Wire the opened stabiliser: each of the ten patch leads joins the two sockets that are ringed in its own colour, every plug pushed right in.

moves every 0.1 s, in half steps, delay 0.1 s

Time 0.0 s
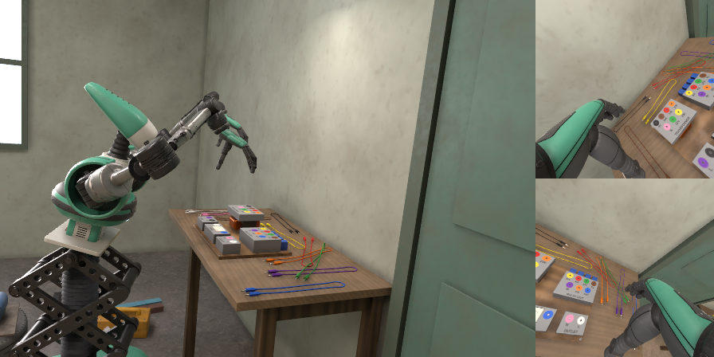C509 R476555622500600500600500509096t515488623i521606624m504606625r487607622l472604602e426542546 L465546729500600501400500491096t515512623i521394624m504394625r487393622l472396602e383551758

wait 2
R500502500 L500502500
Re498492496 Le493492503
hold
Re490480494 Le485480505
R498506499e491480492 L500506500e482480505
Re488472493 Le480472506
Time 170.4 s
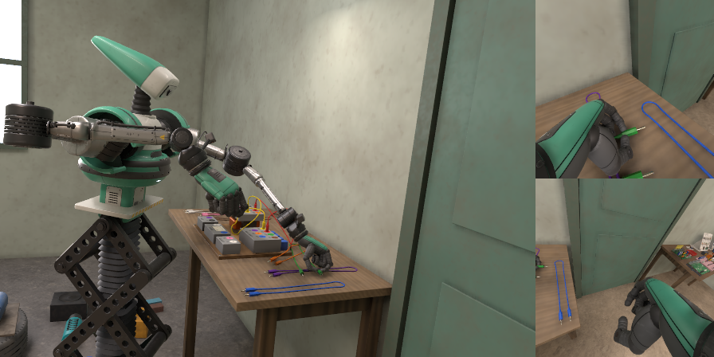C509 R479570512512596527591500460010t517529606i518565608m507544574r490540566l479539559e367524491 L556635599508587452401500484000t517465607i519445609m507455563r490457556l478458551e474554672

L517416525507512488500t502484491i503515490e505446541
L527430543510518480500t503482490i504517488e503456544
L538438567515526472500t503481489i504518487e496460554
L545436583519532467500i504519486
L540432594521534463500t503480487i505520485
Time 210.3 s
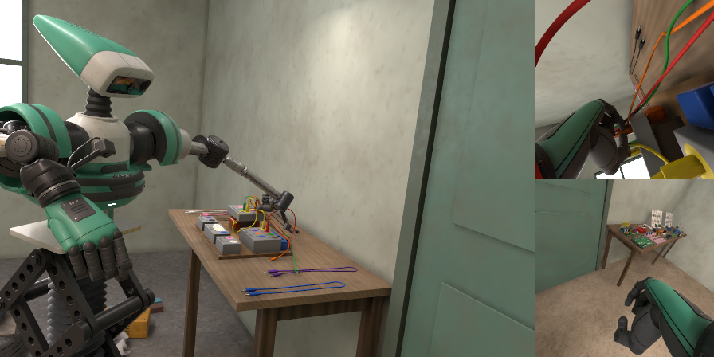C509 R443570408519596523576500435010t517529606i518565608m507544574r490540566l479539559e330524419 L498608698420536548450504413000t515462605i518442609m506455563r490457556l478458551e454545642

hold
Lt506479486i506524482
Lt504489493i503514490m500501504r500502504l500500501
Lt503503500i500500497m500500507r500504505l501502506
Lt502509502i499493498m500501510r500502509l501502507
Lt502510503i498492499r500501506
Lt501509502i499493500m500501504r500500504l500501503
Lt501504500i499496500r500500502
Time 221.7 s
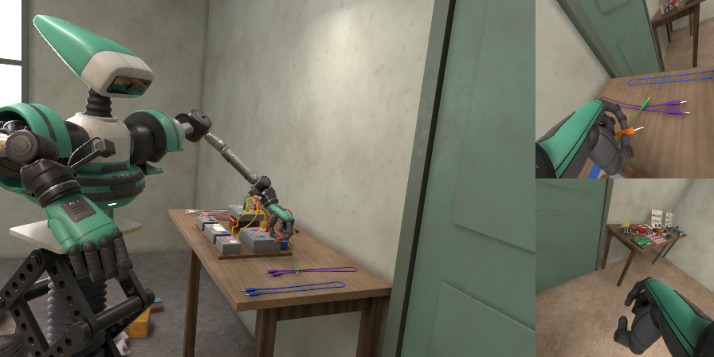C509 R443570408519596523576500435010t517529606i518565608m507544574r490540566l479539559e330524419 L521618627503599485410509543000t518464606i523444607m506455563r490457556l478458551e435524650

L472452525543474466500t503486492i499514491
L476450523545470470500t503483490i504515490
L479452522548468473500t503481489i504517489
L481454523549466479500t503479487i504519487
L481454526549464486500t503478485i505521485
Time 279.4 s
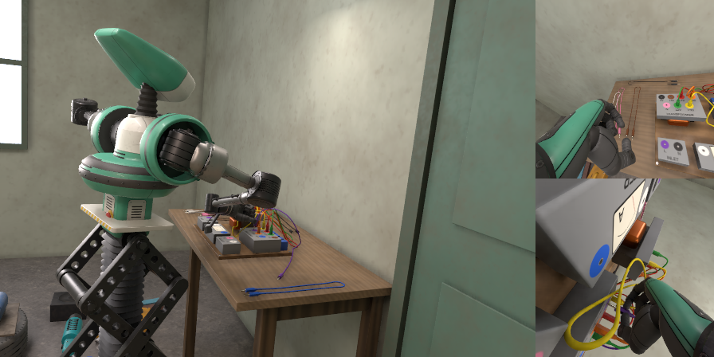C509 R500612664595533501498503600000t515536606i518557609m506545562r490544556l478542551e502564575 L429570717524595482441500420010t517471606i518435608m507457574r490460566l479461560e322522679

Rt505520487i505480484
R499508497t505522486i505478482
Rt506524484i506476480
hold
hold
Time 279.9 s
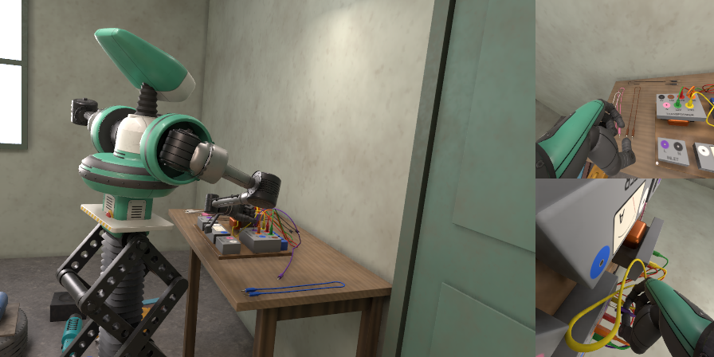C509 R500613664594533501498503600000t514537605i518557609m506545562r490544556l478542551e502564575 L429570717524595482441500420010t517471606i518435608m507457574r490460566l479461560e322522679

hold
hold
hold
hold
hold
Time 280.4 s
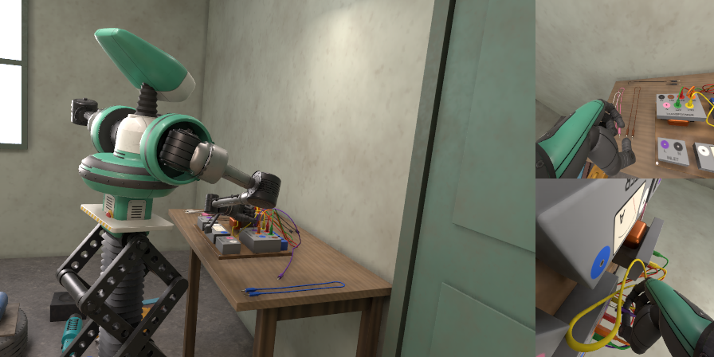C509 R500613664594533501498503600000t514537605i518557610m506545562r490544556l478542551e501564575 L429570717524595482441500420010t517471606i518435608m507457574r490460566l479461560e322522679

hold
hold
hold
R499498497
R499492497e502490504
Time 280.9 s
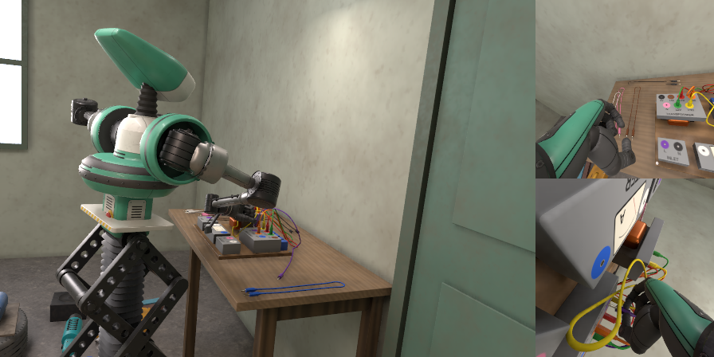C509 R500613664594533501498503600000t514537605i518557610m506545562r490544556l478542551e502564575 L429570717524595482441500420010t517471606i518435608m507457574r490460566l479461560e322522679

R500490500
R502492501t505520488i505478483
R503496502t505516491i504482486m500501499r500500499l500500499
R506500502t504512494i503486490
R506502502t504511495
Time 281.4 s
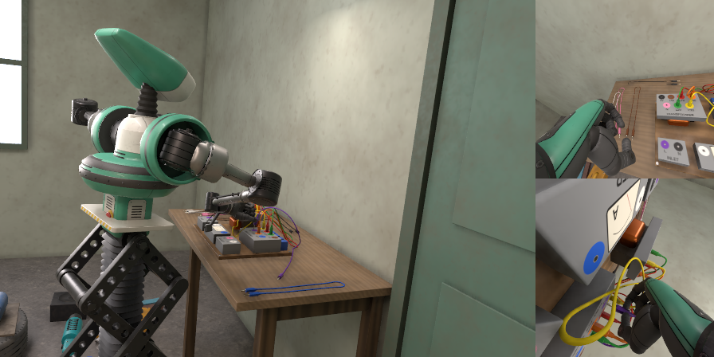C509 R501611664594533501498503600000t516537606i519557609m506545562r490544555l478542550e502562576 L429570718524595482441500420010t517471606i518435608m507457574r490460566l479461560e322522679

R503506502i503487491
R500508500
R498508499t502512494m500499501r500500501l500500501
R500506500
R500506500
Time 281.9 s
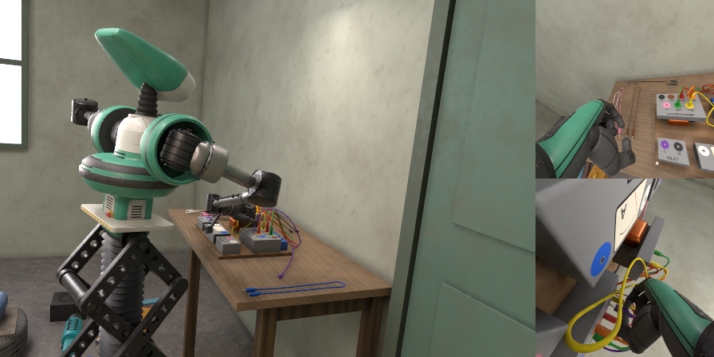C509 R501613665594533501498503600000t517536606i518556609m506545562r490544555l478542550e502563576 L429570718524595482441500420010t517471606i518435608m507457574r490460566l479461560e322522679

Rt502513493i503486491
Rt503516491i504484489
Rt503518489i504482487
Rt504520487i505480485
Rt504522485i505478483
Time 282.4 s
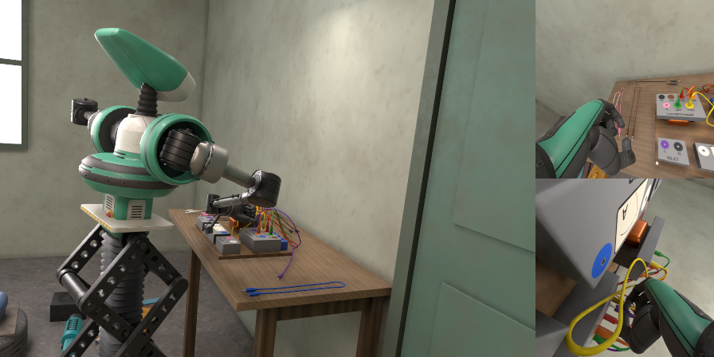C509 R501613665594533501498503600000t516536606i518556609m506545562r490544556l478542551e502563576 L429570718524595482441500420010t517471606i518435608m507457574r490460566l479461560e322522679

Rt505524483i506476481
hold
R499496497
R499490497
R501488498t504523484i505478482
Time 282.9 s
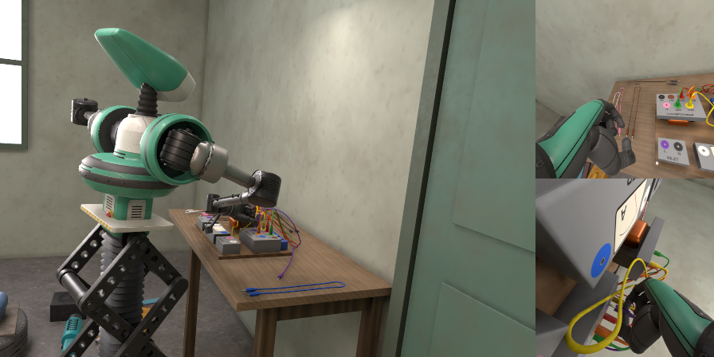C509 R501613665594533501498503600000t516536606i518556609m506545562r490544556l478542551e502563576 L429570718524595482441500420010t517471606i518435608m507457574r490460566l479461560e322522679

R500492500t503519488i504481486m500501499r499500499l501500499
R494496498t502515491i503485489r499501498l500500499
R489498495t502512493i503488491r500500499
R489502495
R495506497m500499501l501500501
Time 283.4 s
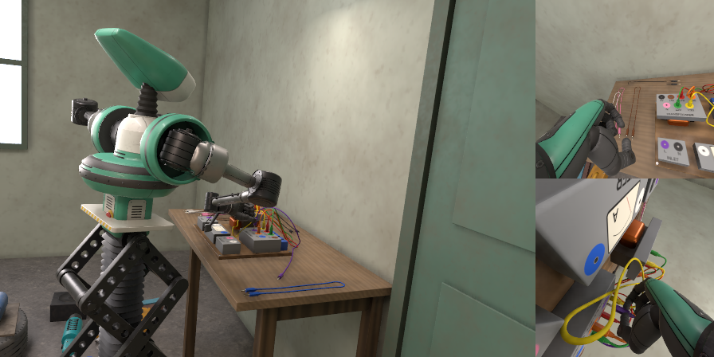C509 R500611664594533501498503600000t516536606i518556609m506546561r490544555l477542550e502563575 L429570718524595482441500420010t517471606i518435608m507457574r490460566l479461560e322522679

R500508500
R500510500
hold
R498510499t503514492i504485490r500500501
Rt504517490i504483488
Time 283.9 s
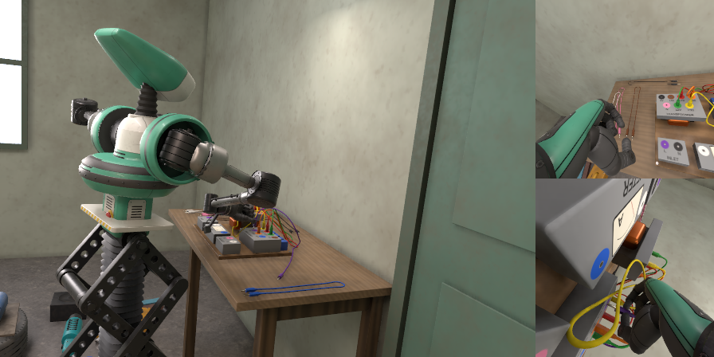C509 R500612664595533501498503600000t515536606i518557609m506545562r490544555l478542550e501564576 L429570717524595482441500420010t517471606i518435608m507457574r490460566l479461560e322522679

Rt504519488i504481486
R499508497t505521486i505479484
Rt505523485i505477482
Rt506524484i506476481
hold
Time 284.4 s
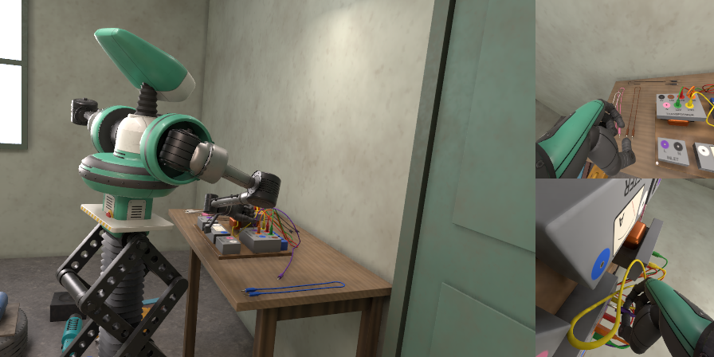C509 R500613664594533501498503600000t515537606i519557609m506545562r490544556l478542551e501564576 L429570717524595482441500420010t517471606i518435608m507457574r490460566l479461560e322522679

Ri506476480
hold
hold
R499500497
R499494497
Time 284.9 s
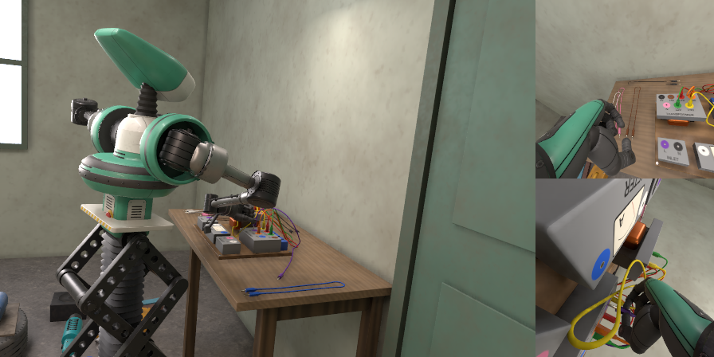C509 R500613664594533501498503600000t514537606i518557609m506545562r490544556l478542551e501564576 L429570717524595482441500420010t517471606i518435608m507457574r490460566l479461560e322522679

R500492500
R502492501t505520487i505479484
R510494504t504516490i504482487m500501499r499501498l500500499
R519498507t504512493i503486491
R515502507t503511494i503487492r500500499
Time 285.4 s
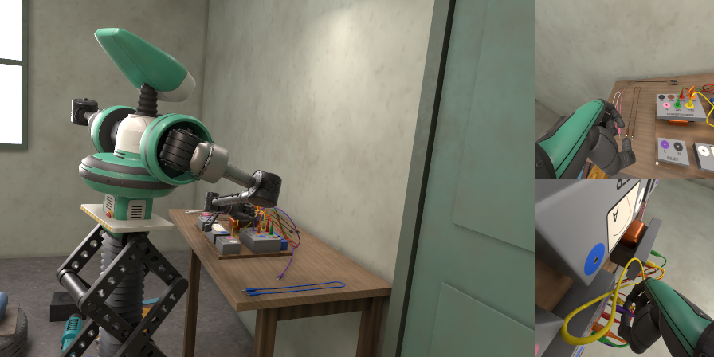C509 R501611664594533501498503600000t516537606i518557609m506545562r490544555l478542550e502563575 L429570718524595482441500420010t517471606i518435608m507457574r490460566l479461560e322522679

R505506503
R500508500e498498506
R501508498
R500508500m500499501r500500501l501500501
R498510499t503514492i503485490
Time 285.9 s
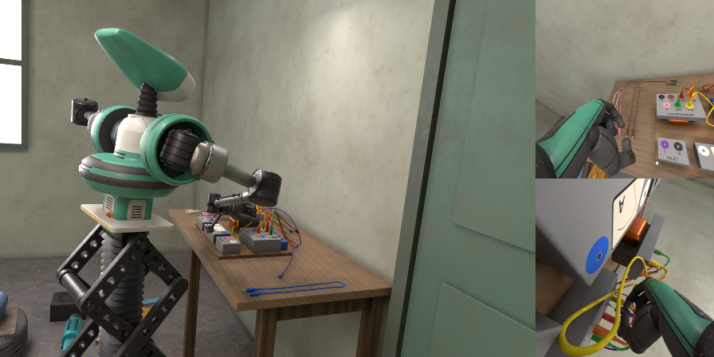C509 R502612665595533501498503600000t516536606i518557609m506546561r490544555l478542550e502563576 L429570718524595482441500420010t517471606i518435608m507457574r490460566l479461560e322522679

Rt504517490i504483488
R499508497t505519488i505480486
Rt505521486i505478483
Rt506523484i506477481
Rt506524483i506476480
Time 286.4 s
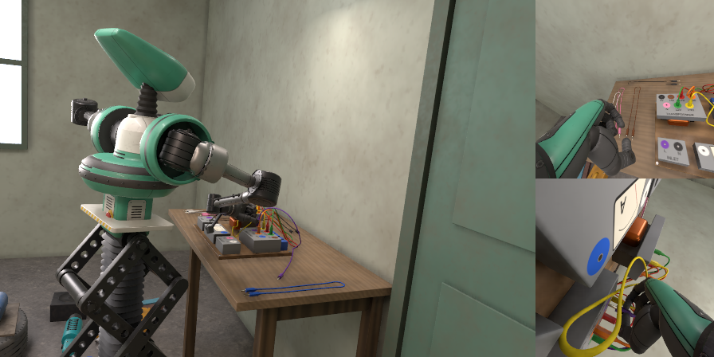C509 R502613665594533501498503600000t515537606i518557609m506545562r490544556l478542551e502563576 L429570717524595482441500420010t517471606i518435608m507457574r490460566l479461560e322522679

hold
R499506497
R499500497
R499494497
R500490500
R500490500t505522485i505477482
R493496496t504518488i504480485m500501499r499500499l500500499
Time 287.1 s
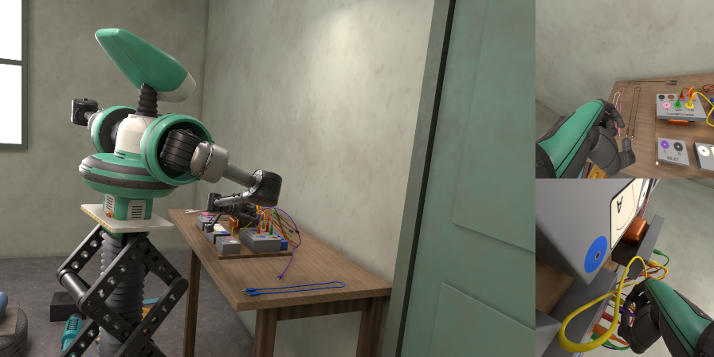C509 R502612665594533501498503600000t516537606i518557609m506545562r490544556l478542551e502563575 L429570718524595482441500420010t517471606i518435608m507457574r490460566l479461560e322522679

R488500493t503514491i503484489m500501498
R489504495t502511494i502487492m500501499
R496506500
R500508500t502511494m500499501l500500501
R500508500
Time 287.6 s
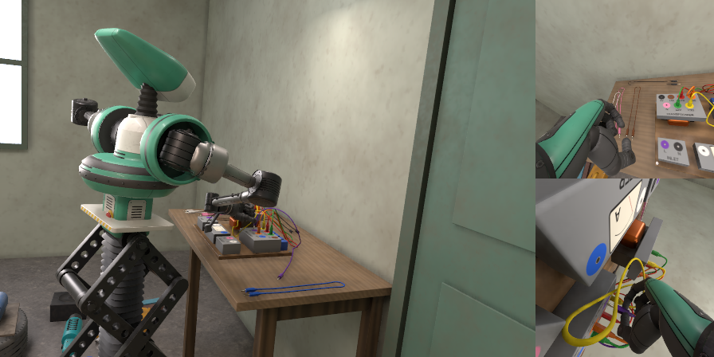C509 R500612664594533501498503600000t516537606i521556609m506546561r489544555l478542550e502563575 L429570718524595482441500420010t517471606i518435608m507457574r490460566l479461560e322522679

R500508500
R498508499t504514492i501485490m500500501r500500501
Rt504517490i501483488
Rt505519488i503481486
Rt506521485i505479483
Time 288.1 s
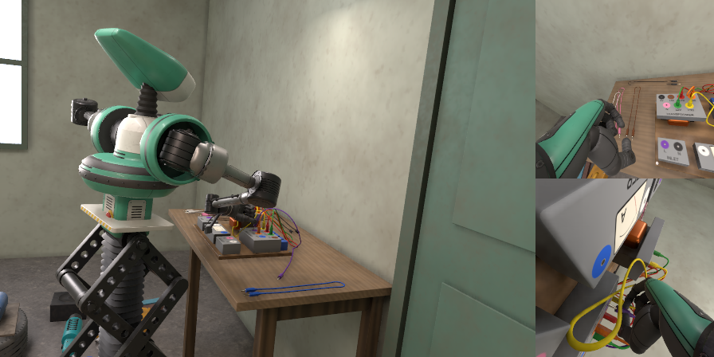C509 R501613664595533501498503600000t515536606i519556609m506545562r489543556l477542551e502564576 L429570717524595482441500420010t517471606i518435608m507457574r490460566l479461560e322522679

Rt506523483i505477481
Rt507524483i506476480
hold
R500502500
R500492500
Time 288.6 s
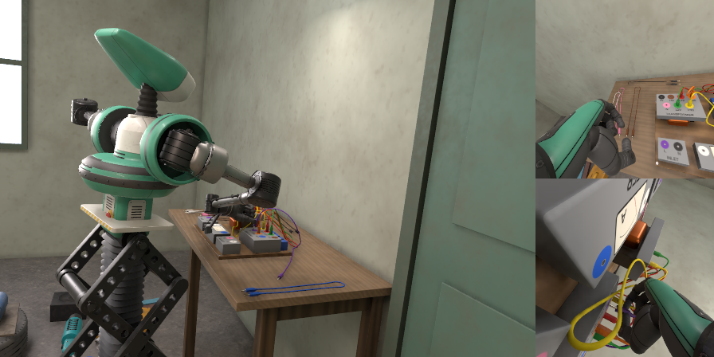C509 R500613664594533501498503600000t515537606i519557609m506545562r489543556l477542551e502564576 L429570717524595482441500420010t517471606i518435608m507457574r490460566l479461560e322522679

R500478500
R500468500t505523484i505477482
R500466500t504519488i504481486m500500499r500500499l501500499
R500478500t503515491i503485489m500501498r500501498
R501492498t503512493i503488491m500501499
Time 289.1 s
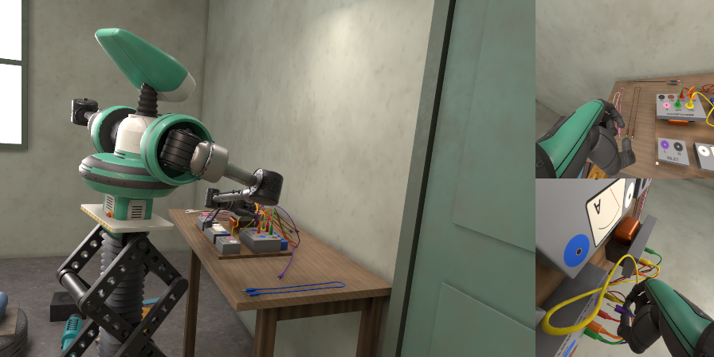C509 R500607664594533501498503600000t516537606i519556609m506545562r489543555l478542550e503562575 L429570718524595482441500420010t517471606i518435608m507457574r490460566l479461560e322522679

Ri502488492r501500500
Rm500499501r500499501l500500501
hold
hold
hold
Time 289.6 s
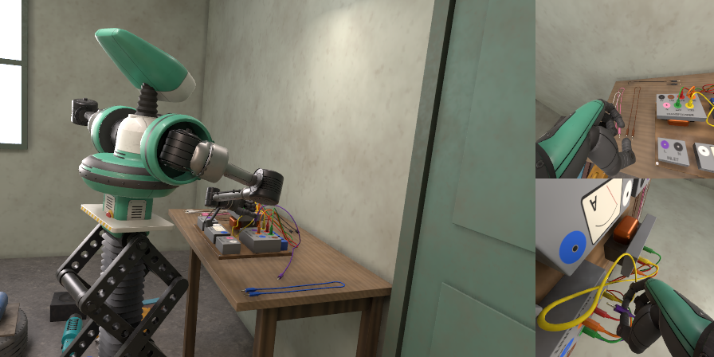C509 R501607664594533501498503600000t517536606i522556609m506545562r490543555l477542551e503561575 L429570718524595482441500420010t517471606i518435608m507457574r490460566l479461560e322522679

hold
hold
hold
hold
R508510505501512503500e489502517
R518520509500522504500
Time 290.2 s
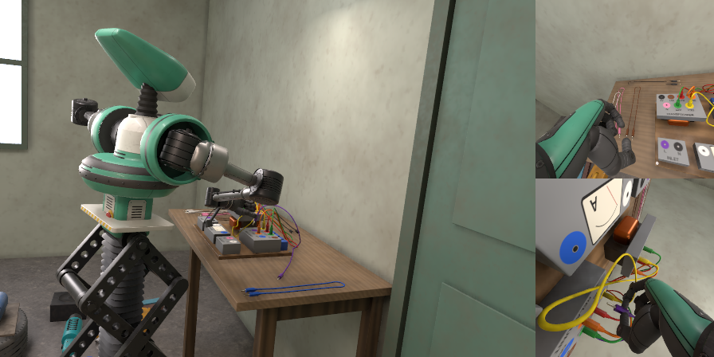C509 R501607664594533500499503600000t517536606i522556609m506545562r490543556l477542551e503561575 L429570718524595482441500420010t517471606i518435608m507457574r490460566l479461560e322522679

R515524507500516504500
R506522502m500500501
R502512501
hold
hold
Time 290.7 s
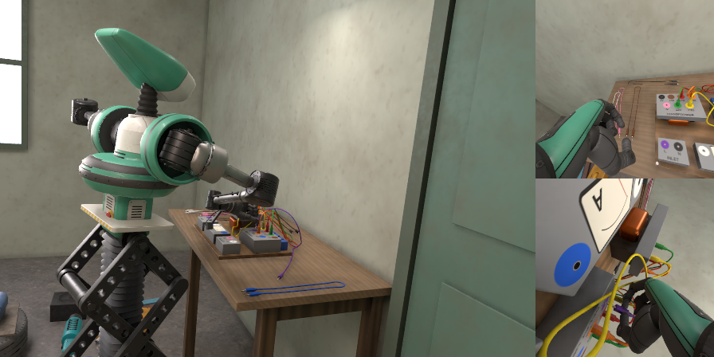C509 R503612665593535491508504600000t517536606i522556609m506545563r490543556l477542551e500564578 L429570718524595482441500420010t517471606i518435608m507457574r490460566l479461560e322522679

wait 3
R498502499
R498504499
R497506498
R497506498i499487492
hold
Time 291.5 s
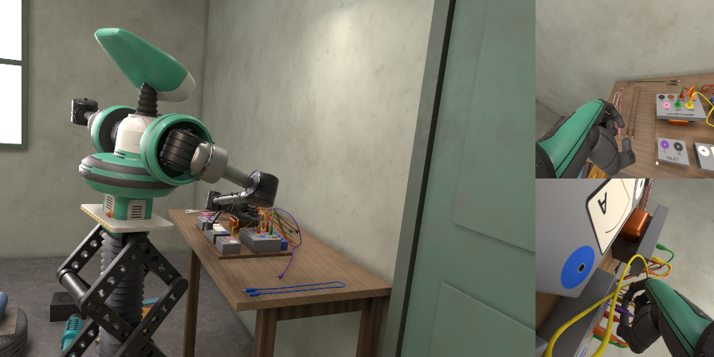C509 R503613665593535491508504600000t517536606i522556609m506545563r490543556l477542551e500564578 L429570718524595482441500420010t517471606i518435608m507457574r490460566l479461560e322522679

hold
hold
hold
hold
R502498501
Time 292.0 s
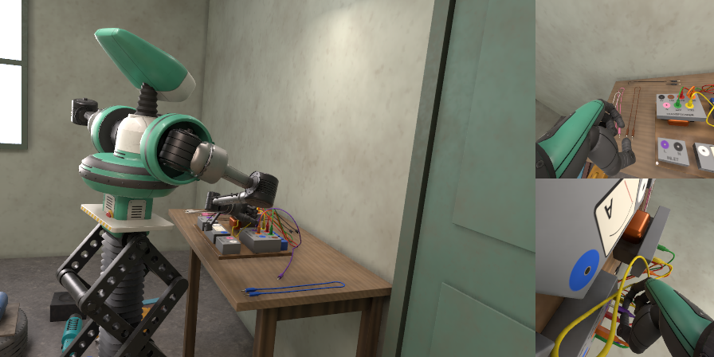C509 R502613665593535491508504600000t517536606i520556609m506545563r490543556l477542551e500565578 L429570718524595482441500420010t517471606i518435608m507457574r490460566l479461560e322522679

hold
hold
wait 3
R496500500
R492500497
R488500497
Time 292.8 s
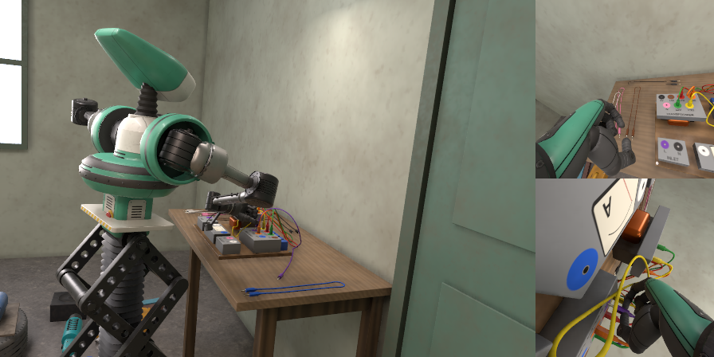C509 R502613665593535491508504600000t517536606i520556609m506545563r490543556l477542551e499565578 L429570718524595482441500420010t517471606i518435608m507457574r490460566l479461560e322522679

R488500497
R490500496
Rt503515492i502484490
Rt503517489i503482487
Rt503520487i503480485
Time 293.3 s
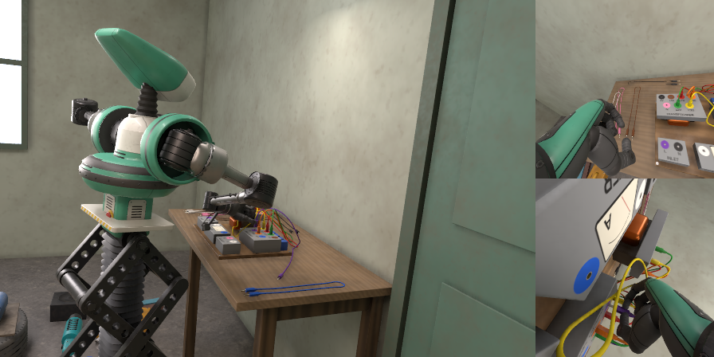C509 R500613664593535491508503600000t517536606i519556609m506545563r490543556l477542551e499565578 L429570718524595482441500420010t517471606i518435608m507457574r490460566l479461560e322522679

R500500500t503516491i504484489m500500499
Rt502513493i503487492
hold
hold
R498506499
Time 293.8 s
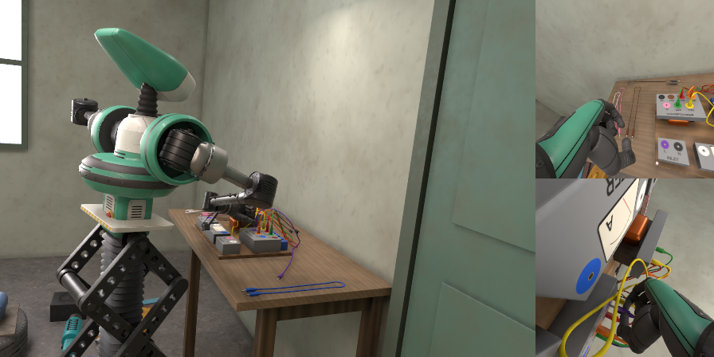C509 R500613664593535491508504600000t517536606i518556609m506545562r490543556l477542551e499565578 L429570718524595482441500420010t517471606i518435608m507457574r490460566l479461560e322522679

R499512497
R499518497t502514492i503486490m500500501
R500522496t503516490i504483488
R500522496t503519488i504481486
R500524496t504521487i505479485
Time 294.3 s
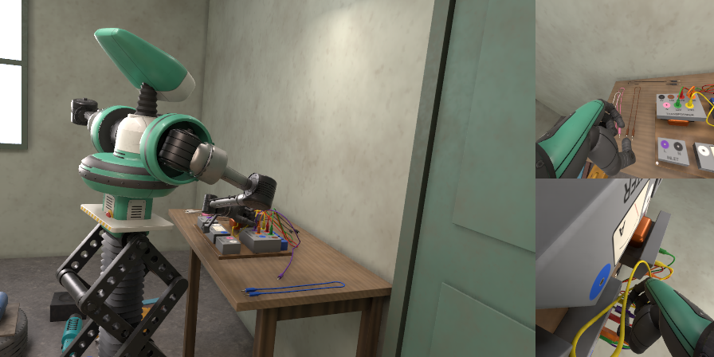C509 R500615664593535492508503600000t516536606i518556609m506545563r490543556l477542551e498566578 L429570717524595482441500420010t517471606i518435608m507457574r490460566l479461560e322522679

R500528496t505523484i505477482
R500530496t506525482i506476480
R503532495
R503532495
R503532495t507525483
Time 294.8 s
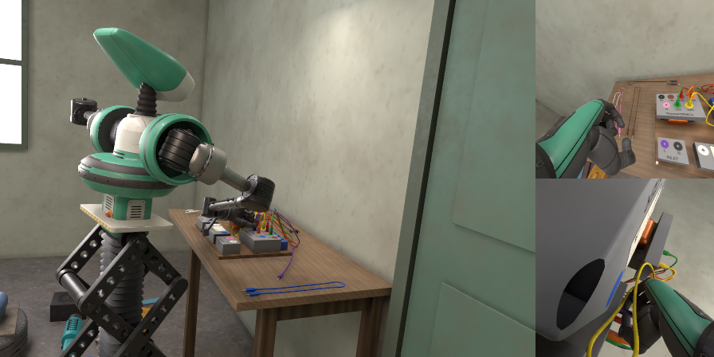C509 R500618664593535492508501600000t513537606i518556609m506545563r490543556l477542551e497568578 L429570717524595482441500420010t517471606i518435608m507457574r490460566l479461560e322522679

R502528497
R502520497e500498504
R504510498
R504508498
hold
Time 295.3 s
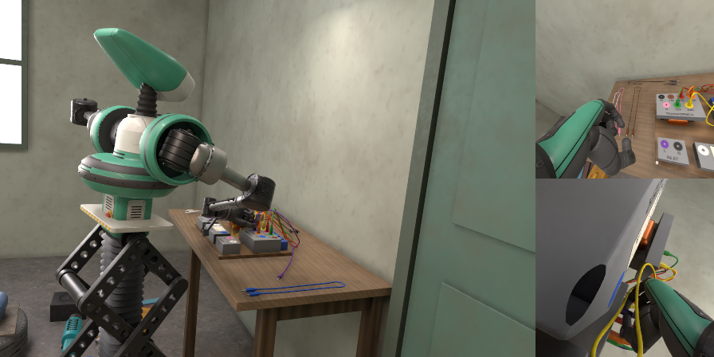C509 R500618664593536492508502600000t512537606i518556609m506545563r490543556l477542551e498567579 L429570717524595482441500420010t517471606i518435608m507457574r490460566l479461560e322522679

hold
R502500501500500500500
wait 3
R500500500500500500500
hold
hold
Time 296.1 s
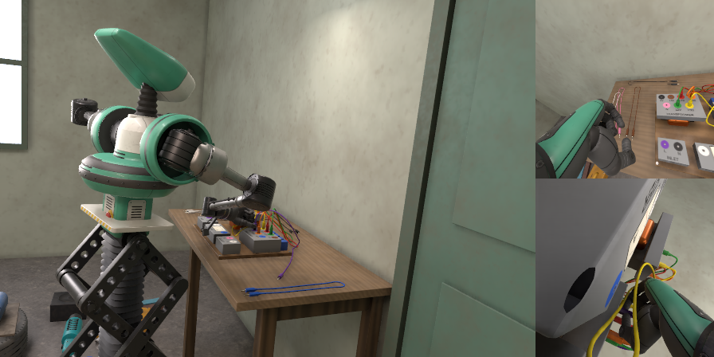C509 R500618664593536492508502600000t514537606i518556609m506545563r490543556l477542551e498567579 L429570718524595482441500420010t517471606i518435608m507457574r490460566l479461560e322522679

hold
Ri506475479
Rt507522485i505478483m500500501r500500501l501499501
Rt505510495i502490492m500499505r500497503l501498504
Rt504497500i500504497m500501507r500497506l501498507
Rt504492500i499509498m500499509r500499505l501498507
Rt503491501i499509499r500500504
hold
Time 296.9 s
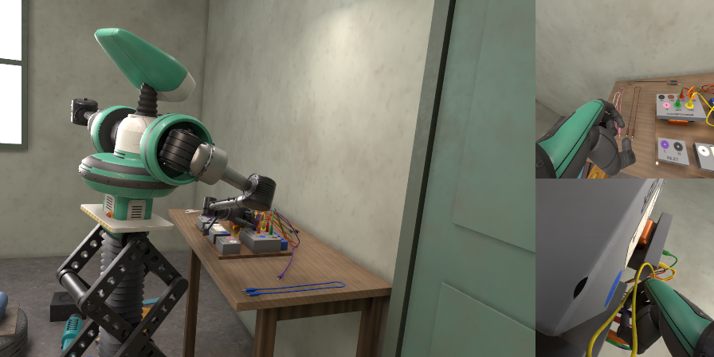C509 R500618664593536492508502600003t517534606i518560607m507545570r490540561l478540557e498567579 L429570717524595482441500420010t517471606i518435608m507457574r490460566l479461560e322522679

Rt500498501i500501501m500500502r500500502l500500501
Rt500501500r500500502
R494496501498500499500t500503499i500498500r500500502
R486492500496500500500t500507497i501494497m500500497r500500499l501500498
R475476494494498506500t500500499i500500499m499500500r500500502l501500500
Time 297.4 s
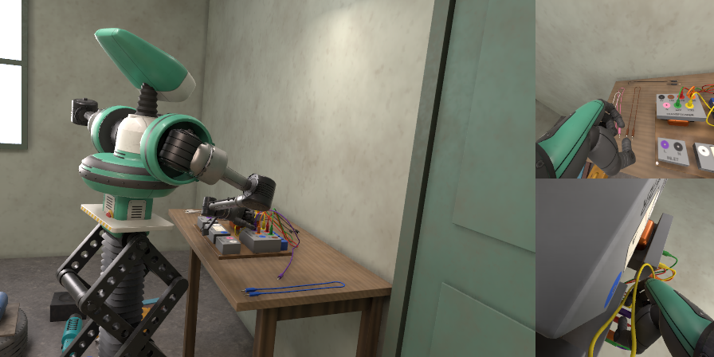C509 R499617664593535492508503600009t518530606i518564608m507544574r490540565l478539559e498567579 L429570718524595482441500420010t517471606i518435608m507457574r490460566l479461560e322522679

R469454485493494512500t500498501i500502501m500500501
R475440468486488522500m500500502r500500502
R489434450478482535500
R503434436474476545500e561442411
R511442426472472548500
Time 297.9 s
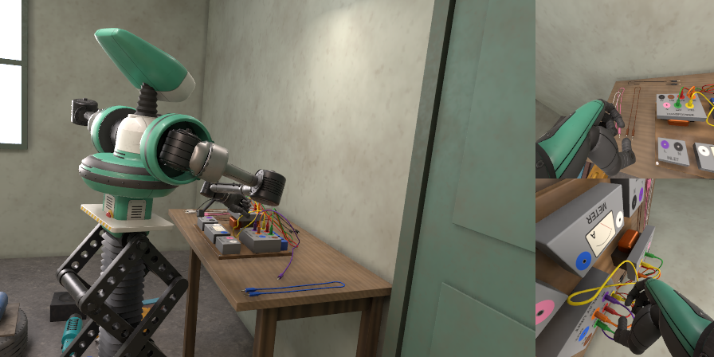C509 R493605657585552496495516599010t518529607i518565608m506544574r490540566l479539559e504561572 L429570718524595482441500420010t517471606i518435608m507457574r490460566l479461560e322522679

R520464420470472552500
R527488416470472552500
R537514412469472553500
R545534410470472555500
R551544412470472555500
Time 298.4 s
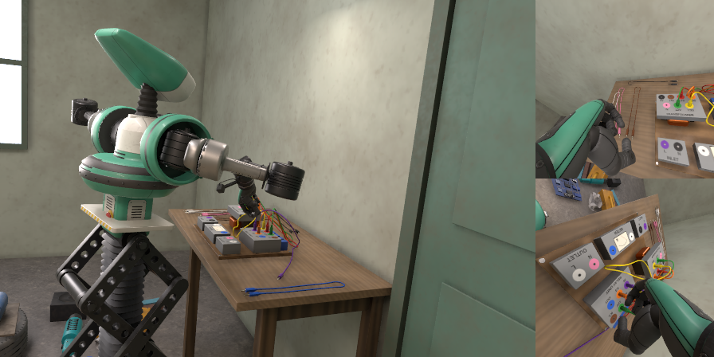C509 R499602636556583496459532586010t518529607i518565608m506544574r490540566l479539559e514550543 L429570718524595482441500420010t517471606i518435608m507457574r490460566l479461560e322522679

R551548412471472553500
R550548413470472552500
R550550413469472553500
R550550413469472553500
R549552415470472552500
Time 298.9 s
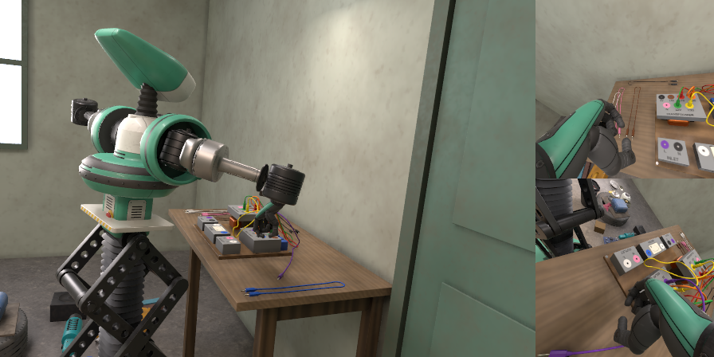C509 R511615613517597481426525562010t518529607i518565608m506544574r490540566l479539559e513550528 L429570718524595482441500420010t517471606i518435608m507457574r490460566l479461560e322522679

R548554417471472550500e502524542
R545556422472472548500e501528558
R538554432477478540500e498532560
R526550448482484529500e495530553
R517540466487490518500
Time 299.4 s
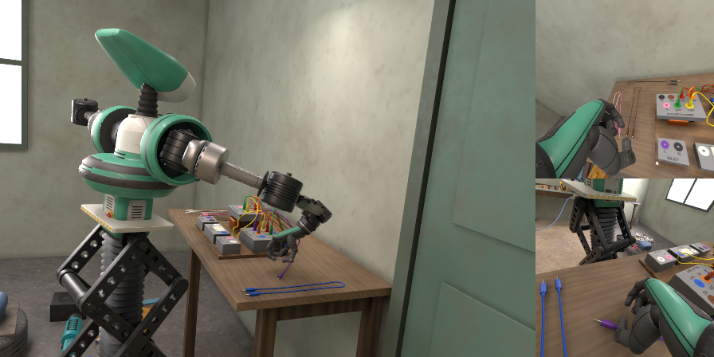C509 R521628593485590460408503540010t518529607i518565608m506544574r490540566l479539559e513557538 L429570718524595482441500420010t517471606i518435608m507457574r490460566l479461560e322522679

R507530481
R504516493497498501500
hold
hold
hold
hold
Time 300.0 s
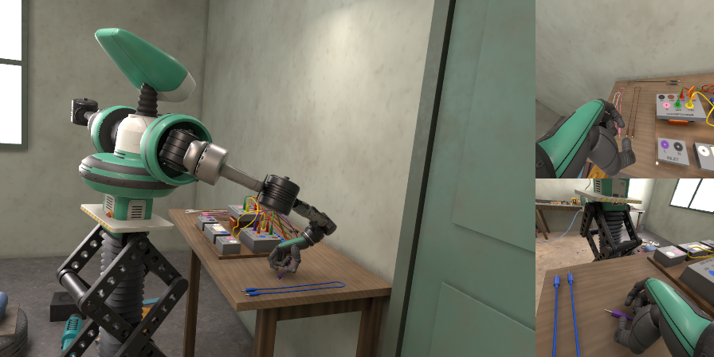C509 R522634589482587455407500536010t518529607i518565608m506544574r490540566l479539559e512560544 L429570718524595482441500420010t517471606i518435608m507457574r490460566l479461560e322522679

R501508498500498500500
R499516497
R499522497500498500500
R501520498
R500514500
R500508500
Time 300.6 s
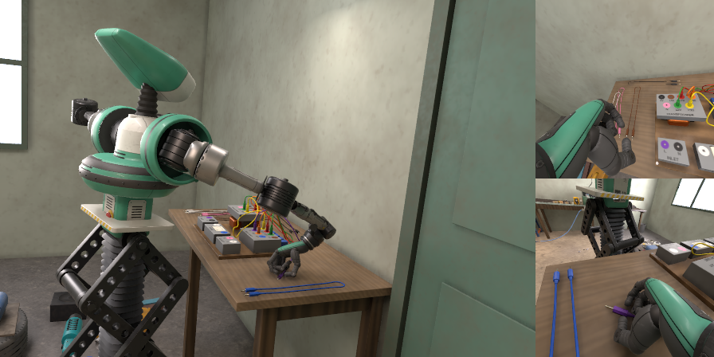C509 R522638589483587455406500535010t518529607i518565608m506544574r490540566l479539559e511562545 L429570718524595482441500420010t517471606i518435608m507457574r490460566l479461560e322522679

hold
hold
R500502500t500503500i500497500
Rt499505500i500495500
Ri500495500
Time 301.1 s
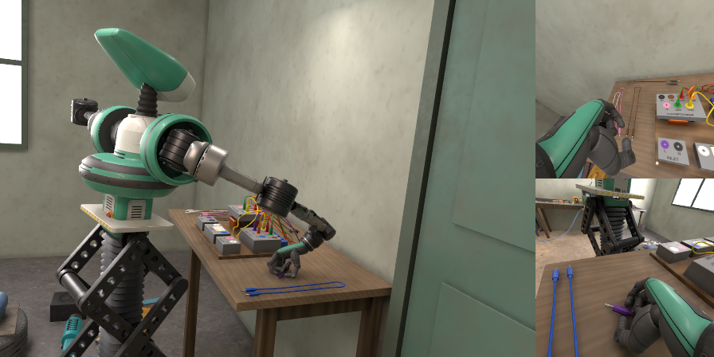C509 R522638589483588455406500535009t518530606i518564608m506544574r490540566l479539559e511562546 L429570718524595482441500420010t517471606i518435608m507457574r490460566l479461560e322522679

Ri500495500
Ri501495500
Rt500502500i501495500
Rt500499500i500499500
Rt501509496i502491495m500500498r500500498l500500499
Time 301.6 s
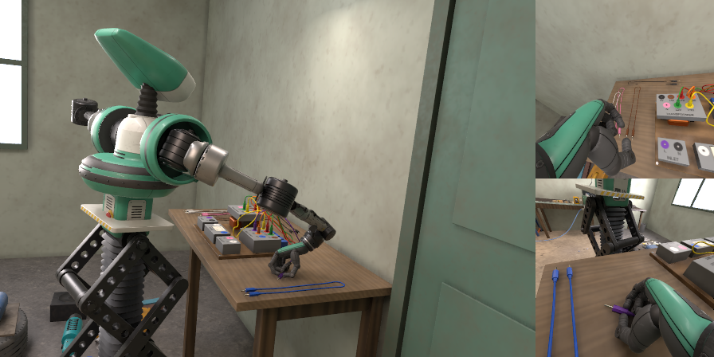C509 R522638589483588455406500535002t518534606i519557608m506544574r490540566l479539559e511562546 L429570718524595482441500420010t517471606i518435608m507457574r490460566l479461560e322522679

Rt502518489i504483488m500500497r500500497l500500497
Rt502521487i504480486m500500497
Rt502518489i503482488m500500497r500500497l501501497
Rt502520488i504481487m500500497r500500497
Rt503522486i505479485m500500497l501501498
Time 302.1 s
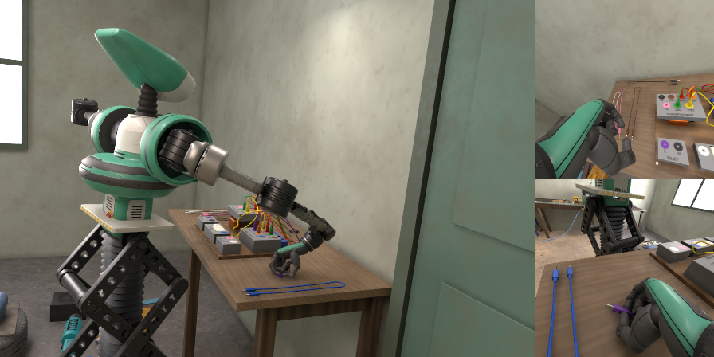C509 R522638589483588455406500535000t518536605i519556607m506544570r490540562l479540556e511563546 L429570718524595482441500420010t517471606i518435608m507457574r490460566l479461560e322522679

Rt503523485i505478484m500500497r500500497l500500498
Rt503523484m500500497l500500498
R500500500m500500497r500501497l500500498
R499488502i505478483m500500497l500501498
R501474506501500498500
